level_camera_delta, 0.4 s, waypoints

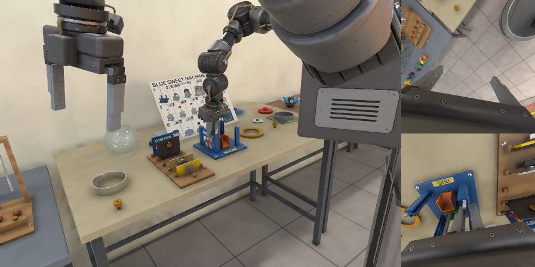R 17 405 1002, -11 98 18, -84 0 -55, 14. L -190 115 404, -21 98 1, 87 19 -45, 110. Base. Camera 497, -2 37 93, 100 7 0

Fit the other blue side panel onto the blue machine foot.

R503469495500509500510 L500500500 B500500500
